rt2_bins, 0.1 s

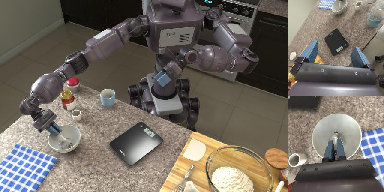R 621 -692 993, 49 61 -62, 78 -63 0, 9. L 572 -195 1191, 26 -80 -55, -84 10 -54, 94. Camera 1520 -473 2044, -70 15 -70, 20 98 1

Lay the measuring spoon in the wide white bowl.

0 128 128 128 128 128 128 189 128 128 128 128 128 128 0
